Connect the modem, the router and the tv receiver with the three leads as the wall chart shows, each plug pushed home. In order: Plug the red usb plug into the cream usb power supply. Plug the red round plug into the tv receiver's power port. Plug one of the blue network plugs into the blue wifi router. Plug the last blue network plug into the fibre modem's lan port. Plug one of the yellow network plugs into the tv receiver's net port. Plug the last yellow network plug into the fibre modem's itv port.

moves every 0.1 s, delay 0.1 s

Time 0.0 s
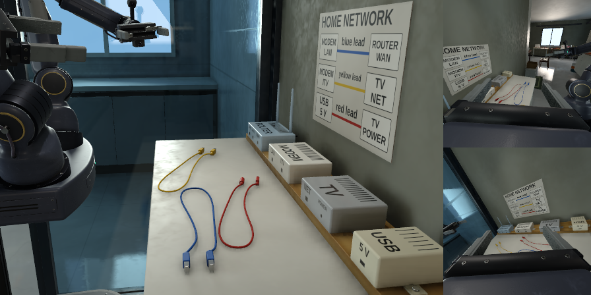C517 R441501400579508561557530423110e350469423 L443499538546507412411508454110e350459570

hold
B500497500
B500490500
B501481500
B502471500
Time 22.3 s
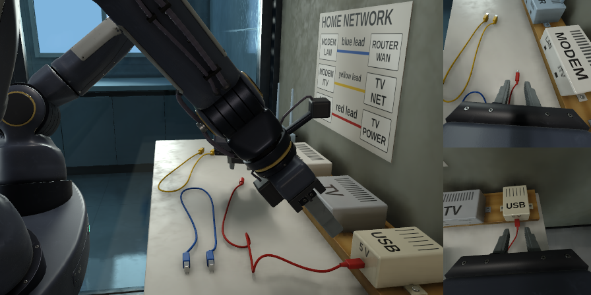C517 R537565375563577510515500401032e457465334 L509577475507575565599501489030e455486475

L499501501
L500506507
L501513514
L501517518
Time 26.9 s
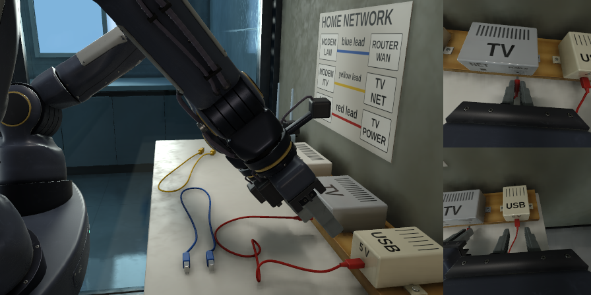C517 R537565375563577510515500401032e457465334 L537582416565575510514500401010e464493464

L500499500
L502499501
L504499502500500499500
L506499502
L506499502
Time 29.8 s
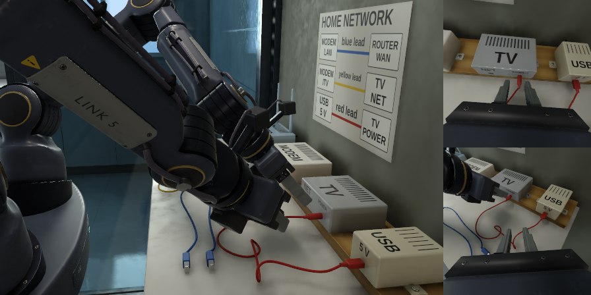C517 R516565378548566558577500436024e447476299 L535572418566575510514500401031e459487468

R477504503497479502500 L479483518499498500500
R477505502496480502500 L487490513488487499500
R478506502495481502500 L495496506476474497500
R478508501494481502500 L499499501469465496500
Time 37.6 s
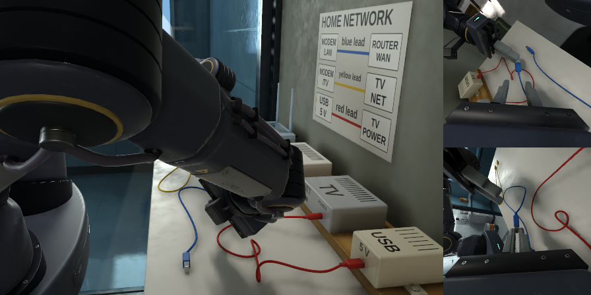C517 R494572403467553578558576473007e477500301 L499564421509570430430555546034e438518516

R501495508506506507500 L495509484489500505500
L499514479e513516495
L500515479e515509492
R499499499500500500500 L500512483e512505493
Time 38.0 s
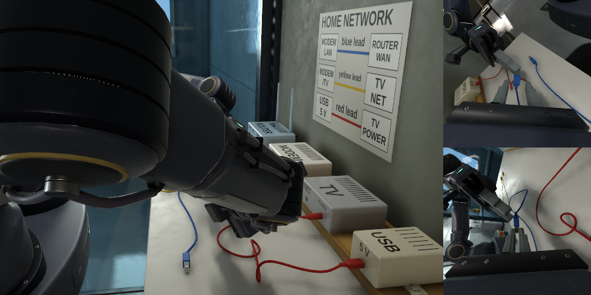C517 R494571406468545583550583474007e478505298 L497568414505561421427556539034e440528517

L499507491e507503496
R499500500 L499502497
hold
hold
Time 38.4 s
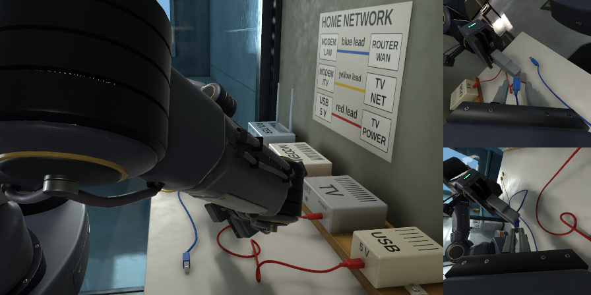C517 R494571406468545583550583474007e478505298 L497571411505561421427556539034e443530516

R499499500
L499500499500499500491
L500500498
L500500498500499499465
hold
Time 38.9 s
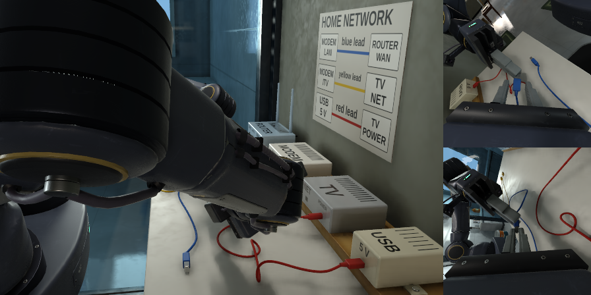C517 R494571406468545583550583474007e478505298 L497571410506561421426556538034e443529515

hold
hold
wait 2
R499499500500500500515
R499499500500500500510
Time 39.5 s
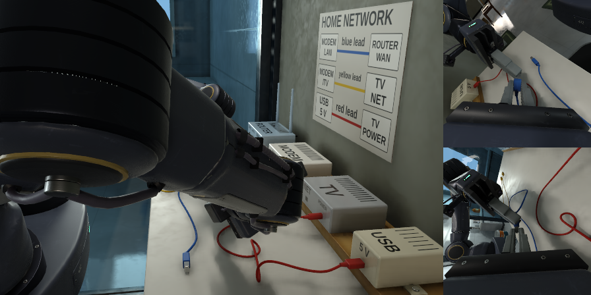C517 R494571406468545583550583474007e478505298 L498571410507561421427556538015e443529515

hold
hold
R499499499500500500503 L500499504501498501500
R500498497 L502500513501494502500
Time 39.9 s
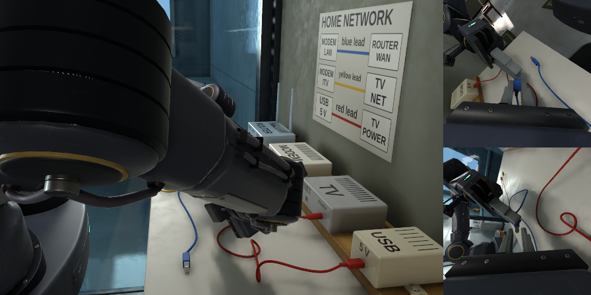C517 R494571406468545583550583474017e478505298 L498571410507561421427556538015e443529515

R501497495 L503500523502489503500
R502496494499499499500 L503501532502485503500
R501496494498498497500 L503500536502483504500e471485513
R501497494498498496500 L503501539502482504500e469486512
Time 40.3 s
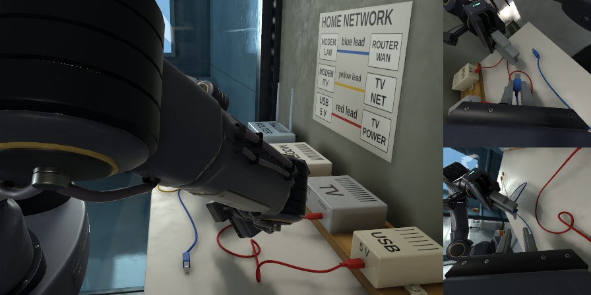C517 R495569404468546583551582474024e477504298 L499572420517564425419552526015e436524519

R501498495499497496500 L502501540501482505500
R501498494499497496500 L502501540501481505500
R501497494498497496500 L502501541501481505500
R501497494498498496500e497496499 L502501540501481505500
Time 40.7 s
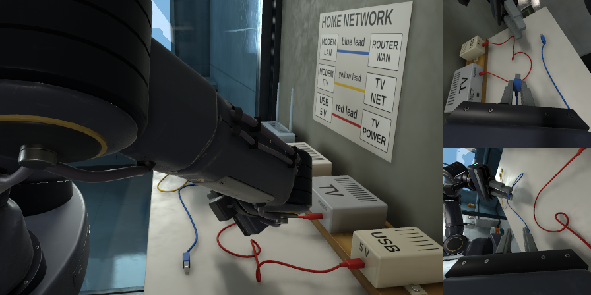C517 R496569402467549581556579475024e476502298 L500572437531567432411546504015e423517523

R501498495498497495500 L502502541500481505500e474485502
R501498494499497495500 L501501540500482505500e476487501
R501497495499497496500 L501501541500482505500e477486500
R501497494499498496500 L501501540499481505500e480485498
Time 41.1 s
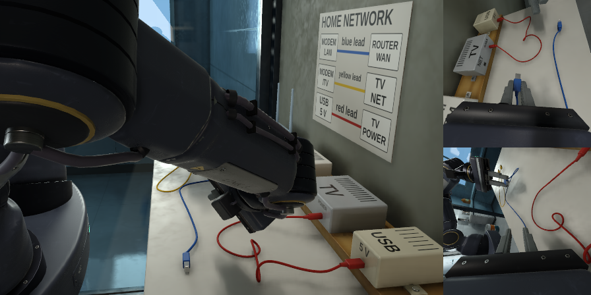C517 R496568399468553578562574475024e474500298 L501573454543570442410539481015e412510524

R502497494498497495500 L502502541498480505500e481486497
R501497494499497495500 L502502541498481504500e483487496
R501497495499497496500 L502502541498481504500e486488496
R501498494499498496500 L502501540498481504500e488489496
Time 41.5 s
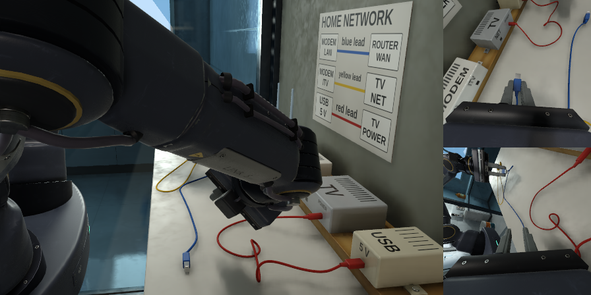C517 R497567397468557576568570476024e473498298 L502574471552571454416532456015e404505523

R502498494499498495500 L502502541498481504500
R501497494499497495500 L501502542497481504500
R501497495499497496500 L502502540497482504500
R501497495500497496500 L502502541496481503500
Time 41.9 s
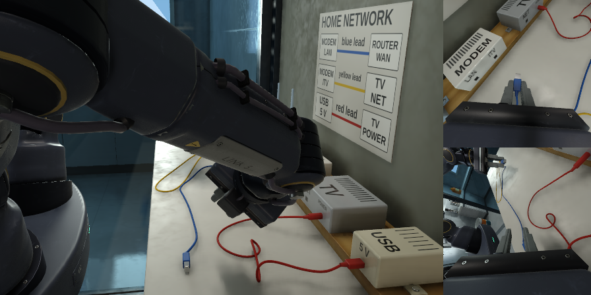C517 R498566395469560574573565478024e471496298 L503575487559573466430525434015e399500521

R501497494500497495500 L503502541496481503500
R501497494500497495500 L502502541496481503500e499496498
R501497494499497495500 L503502540496481502500e501497498
R502497494500498496500 L503503541496481502500e503497498
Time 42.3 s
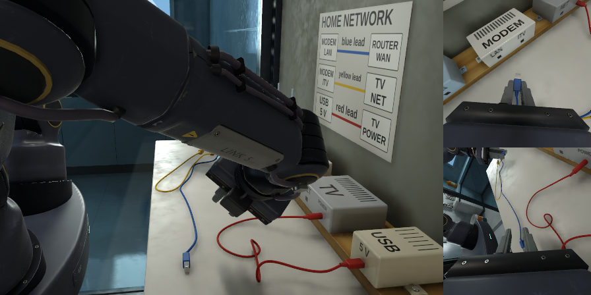C517 R499565393470562572578560481024e470494298 L505576504563574478449518416015e398498520

R502497494500498496500 L504503541496481502500e506497498
R502497494500497495500 L505503541496481501500
R501497495500497495500 L506504540495481501500
R501497495500497495500 L506504539495481500500
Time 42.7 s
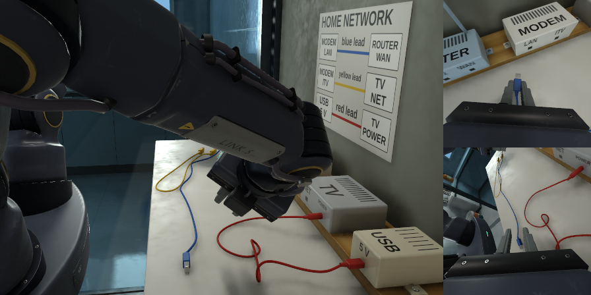C517 R500564390471564571582555483024e468493297 L507578521566575490473511404015e399497519

R501497494500497496500 L508504539496481500500
R502497494500498496500 L510505537496481500500
R502497495501498496500 L512506535496482500500
R501497496501498496500 L513506529496485499500
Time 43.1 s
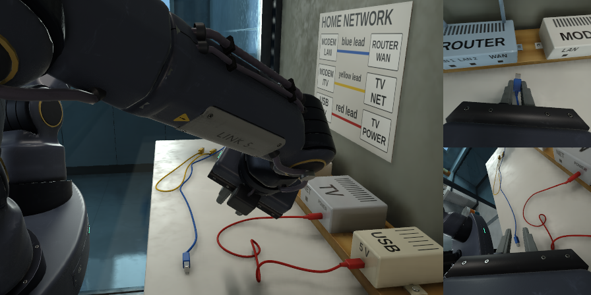C517 R501563388473566570586550486024e467492297 L511580537566575503499504400015e405497519

R500498496500498497500 L514506521497488499500
L513506513499493499500
L511504507500496500500
L505502503
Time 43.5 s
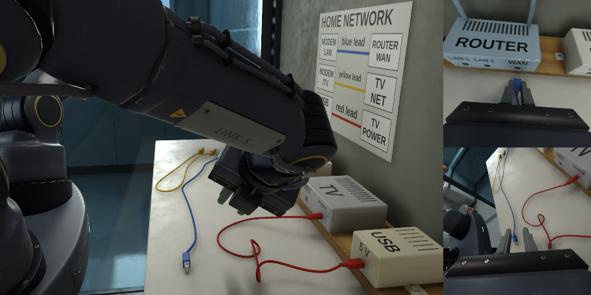C517 R501563387474567570588547488024e465491296 L517583545566574509514500401015e413499519

hold
R499499499
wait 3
L499499498
hold
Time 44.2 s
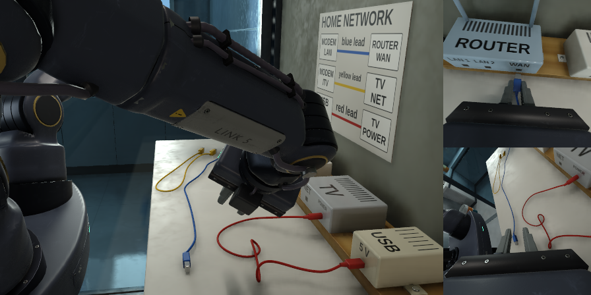C517 R501562387474567570588547488024e465491296 L518584546566574510515500401015e415500519

hold
hold
L503498500
L506498501
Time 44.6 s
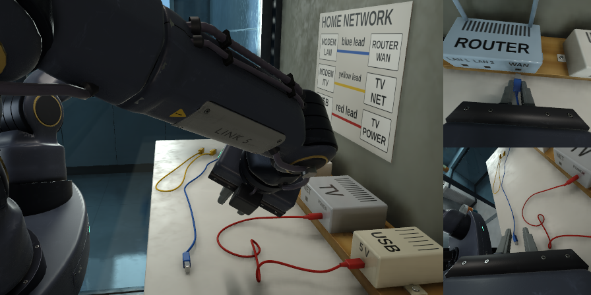C517 R501562387474567570588547488024e465491296 L518584545566574510515500401015e415500518

L507499501
L506499501
L507499500
L508499500
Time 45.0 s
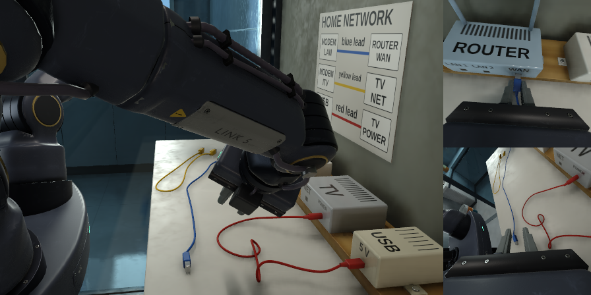C517 R501562387474567570588547488024e465491296 L521583546566574510515500401015e417501518

L510499501
L510500501
L509500501
hold
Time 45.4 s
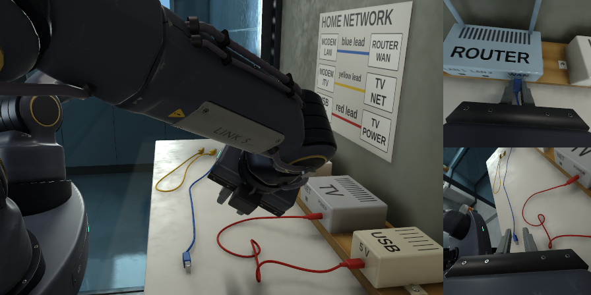C517 R501562387474567570588547488024e466491296 L523583546566575510515500401015e420502518

L501500500
L498500499
L497500499500500499500
hold
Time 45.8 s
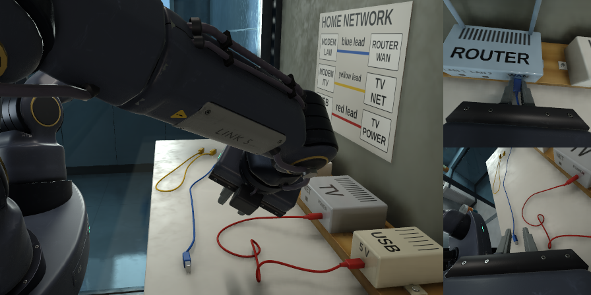C517 R501563387474567570587547488024e466492296 L523583546566574510515501401015e420502518

hold
R491502495498496495500 L499499499500500500517
R483505490497492490500
R477507487496490486500e482489496 L500499499
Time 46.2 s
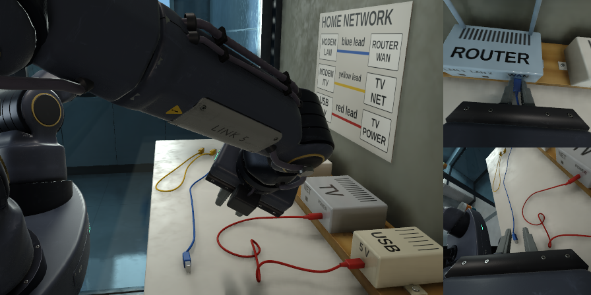C517 R499563386474569568590543491024e465491296 L523583546566574511515500401015e419501518

R477509487496489485500
R478511487497489485500 L500499500
R480513488498489486500 L498498500
R481516489499490485500 L494490497
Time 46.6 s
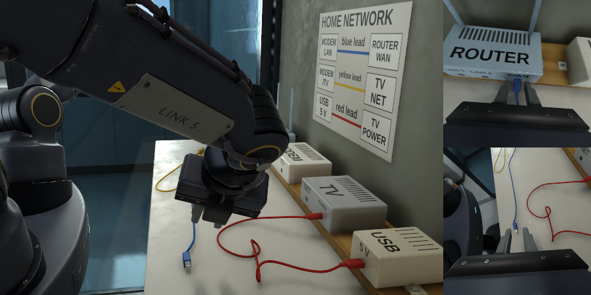C517 R491567381479577561597523503024e457486295 L523583546566574510515500401032e419502518

R484519490499490485500 L488481492501501500500
R489519493500491487500 L483475484502506501503
R494518496501491489500 L480474475504512501500
R497511499501495494500 L480475467506516501500
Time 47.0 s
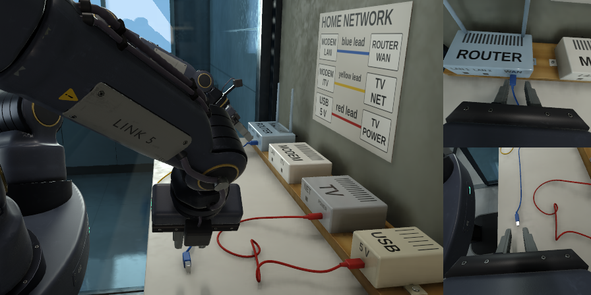C517 R485575378487580558599504517024e452484293 L518576542566574508510502401033e415496516

R499504499500498497500 L480476460507518501500
Re501502498 L480478456507519501500
L480481455506519500500
L482484453506519500500e477489493
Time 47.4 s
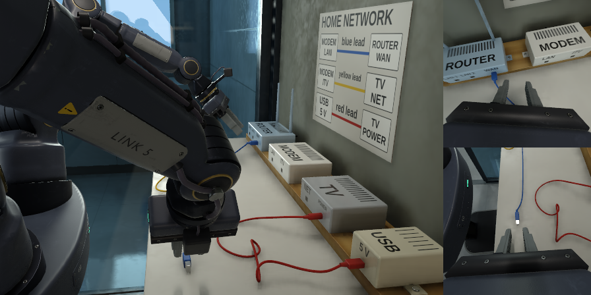C517 R485577378488581558598500520024e453486291 L510567526566575499485512402035e405487512

L482486451507519499500
L483487451507519498500
L484488451506519498500
L484489451506519498500
